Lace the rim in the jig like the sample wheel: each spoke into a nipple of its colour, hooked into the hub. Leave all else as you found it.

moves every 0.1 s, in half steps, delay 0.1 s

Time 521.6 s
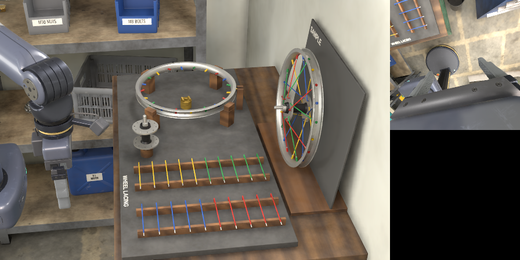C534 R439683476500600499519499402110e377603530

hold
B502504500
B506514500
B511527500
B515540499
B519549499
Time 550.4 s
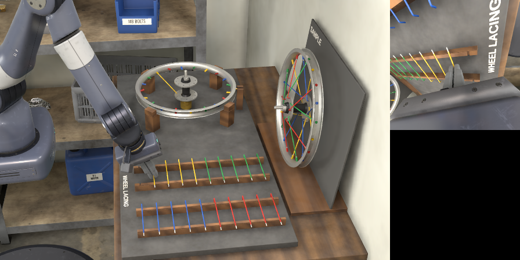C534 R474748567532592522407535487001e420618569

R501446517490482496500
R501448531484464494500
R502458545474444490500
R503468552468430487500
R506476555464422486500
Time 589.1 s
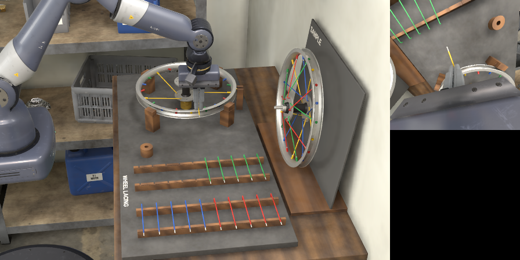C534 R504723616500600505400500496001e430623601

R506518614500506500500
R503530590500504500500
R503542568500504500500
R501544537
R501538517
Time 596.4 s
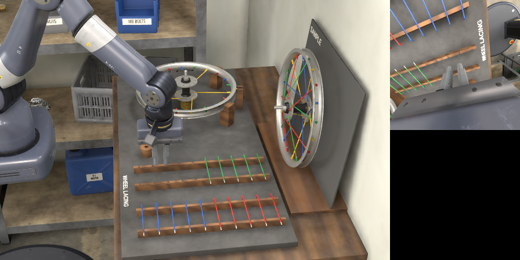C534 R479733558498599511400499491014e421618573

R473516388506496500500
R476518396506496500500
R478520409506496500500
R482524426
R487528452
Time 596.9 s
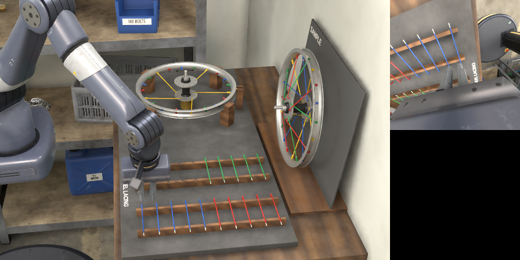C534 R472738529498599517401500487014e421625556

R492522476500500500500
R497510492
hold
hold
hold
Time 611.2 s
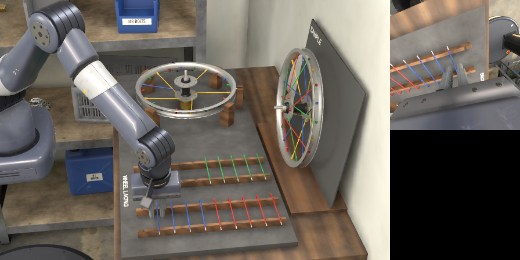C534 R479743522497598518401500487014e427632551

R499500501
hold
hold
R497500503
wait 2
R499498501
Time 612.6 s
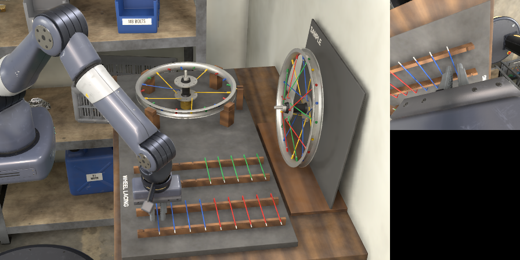C534 R479747523497598518401499487014e428634550

R499502501
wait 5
R497498500
hold
hold
R500498500
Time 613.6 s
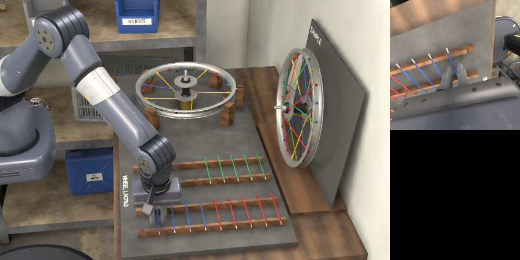C534 R479749523497598518401500487014e429634550

R500498500499500499486
hold
hold
hold
R499496501
R497482503
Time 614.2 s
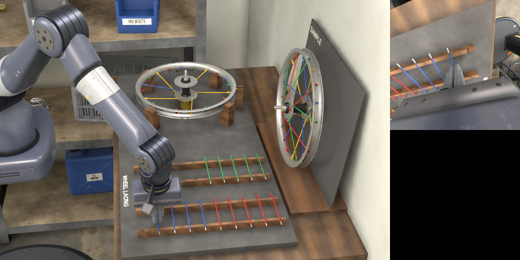C534 R479748523498599517401500487001e428634550

R497466509
R498460528500502500500
R498464555500504500500
R496470586500508500500
R496472613500510500500
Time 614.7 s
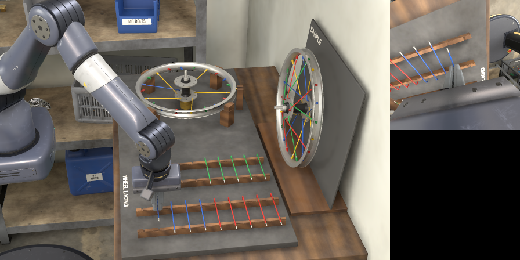C534 R479741529498599517401500488001e426628555

R495474623500512500500
R493476625500512500500
R495476626500514500500
R495474626501514501500
R495474626503514500500
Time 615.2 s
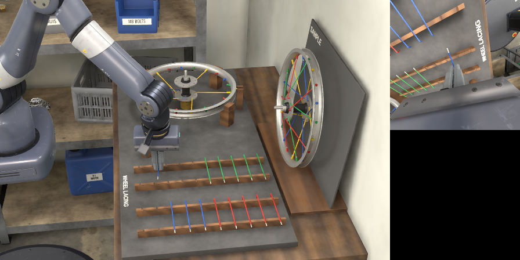C534 R478734562500599516400500499001e420617573

R495476623501516499500
R495478623500516500500
R495478626501516501500
R498480623501514501500
R496482622501514499500
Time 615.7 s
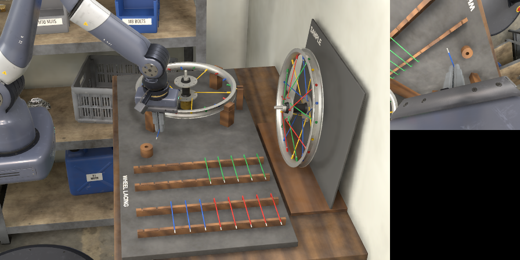C534 R477728597503599516401500514001e414612590

R495484626501514499500
R496490625501514501500
R498498626501514501500
R496508622501512499500
R497522603501510499500
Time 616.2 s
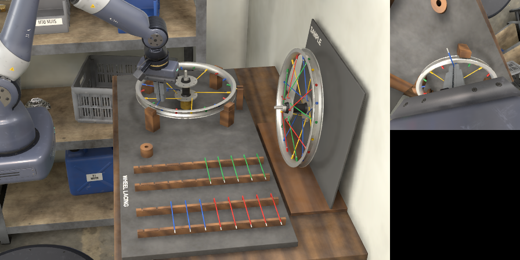C534 R476725635505599516404500528001e412612606

R500534582503508500500
R501540552
R499536524
R499522507500500500500
hold
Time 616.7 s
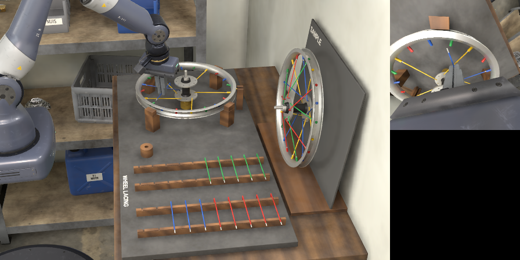C534 R476734651506599516405500533001e418617614

hold
hold
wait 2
R500498494
hold
hold
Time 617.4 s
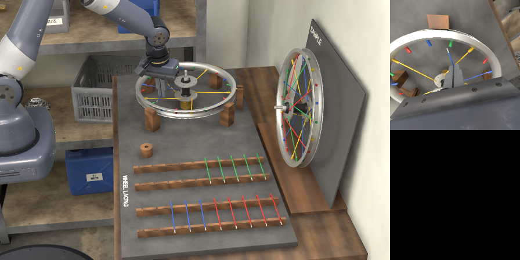C534 R476734651506599516405500533001e418617614

hold
R500500497
R504502496
R508502494
R510502493
R510502493
R508502494497500500500
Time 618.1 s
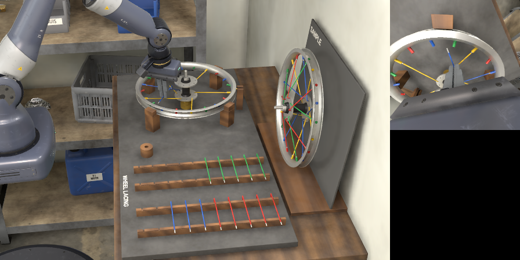C534 R478735650506599516405500533001e419618614

R507502493
R507502493
R508502494
R508502494499500501500
R507502493
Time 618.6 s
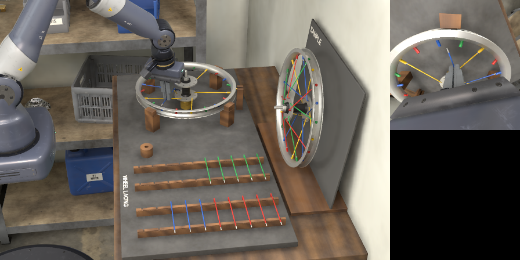C534 R481736648505599514405500532001e422620614

R505502491497502500500
R505502491
R504502490497500500500
R501500490
R500498492
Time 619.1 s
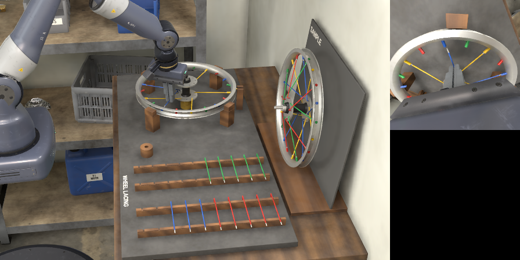C534 R482737646505599512406501533001e423620614

R498498493
R495500493499500501500
R495500493
R497498492
hold
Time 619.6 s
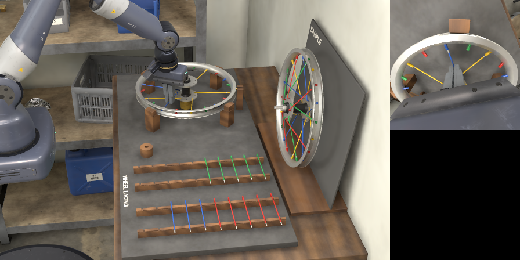C534 R482737645504599511406500533001e423620613

R498500496497500500500
R497500497
hold
R499500499499500501500
hold
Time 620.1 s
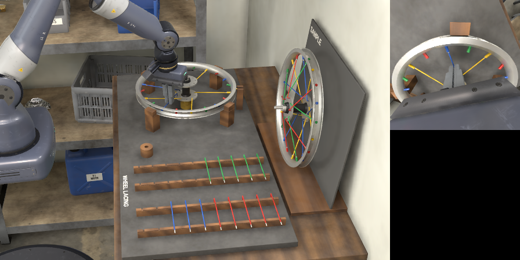C534 R482737644504599510406500533001e423620613

R499500499497500500500
R499500499497500500500
R499500499496500502500
R500500497496500502500
R499502499496500502500
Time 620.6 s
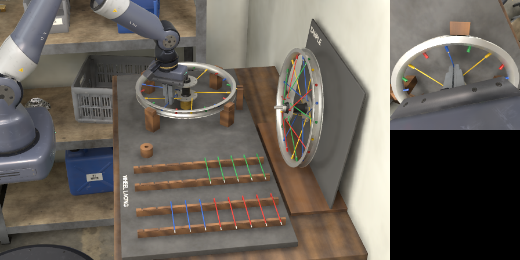C534 R482738644503600507406500533001e423621614

R499502499496500502500
R499500499496500502500
hold
R499500499
hold
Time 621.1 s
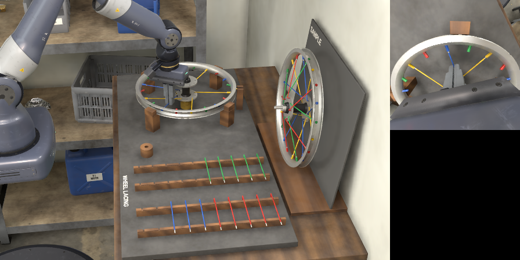C534 R482738644501600503406500533001e424622615

hold
R499498499500500500513
hold
hold
hold
R498488496
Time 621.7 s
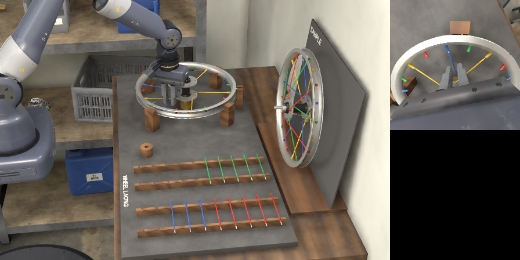C534 R482738644501600503406500533014e424622615

R498468493
R500454473500498500500
R502450445503494500500
R503460415503492500500
R504474389503490500500
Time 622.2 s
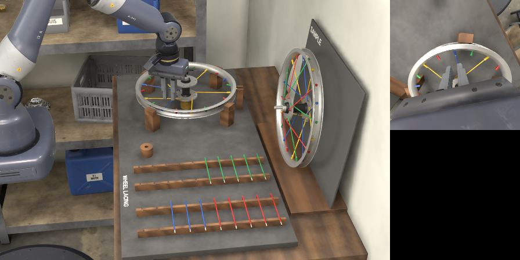C534 R482729636501600504405500530014e420618611

R507488375503488500500
R507498372506486500500
R507504375506484500500
R507510372503484500500
R507514375503484500500
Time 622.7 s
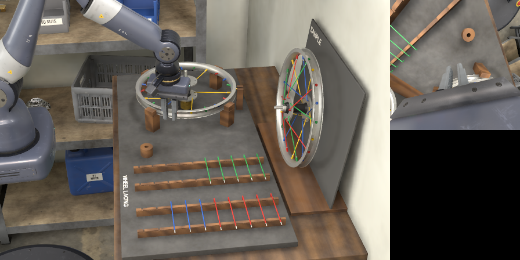C534 R484727602501600509402499518014e418614595

R507516375504484498500
R507516375504484498500
R507518375504484498500
R508518377504484498500
R507518378504484498500
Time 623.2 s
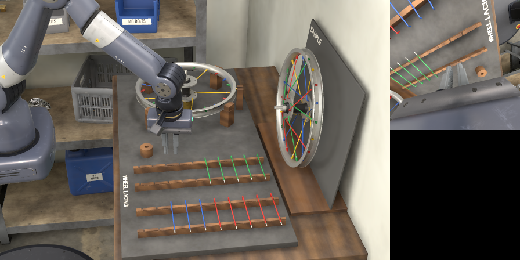C534 R486733565499599514400499502014e424620575

R507520375503484497500
R507520375503486497500
R506520385503488500500
R505522395501490499500
R504524416501492499500
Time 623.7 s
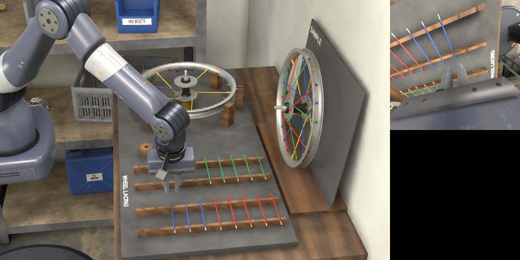C534 R488738535498598517401500490014e428628560

R502528445
R500524470500498500500
R501512490
hold
R499498501
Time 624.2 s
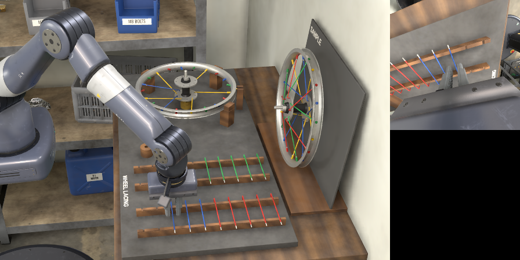C534 R488743524498598518401501487014e431636552

hold
hold
hold
R499498504
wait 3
R497512500
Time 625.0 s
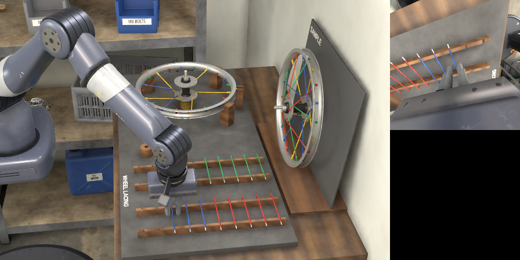C534 R488743524498598518401501487014e431636552

R497526500
R497526500
R500518500
R500510500
hold
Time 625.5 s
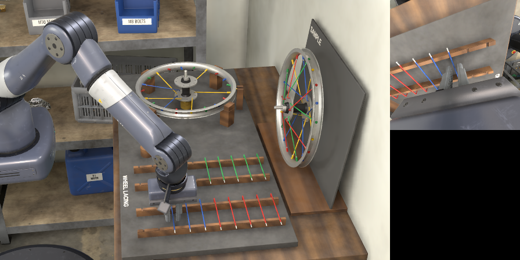C534 R488749524498598518401501487014e433639551

hold
hold
R499498501499500501486
hold
hold
hold
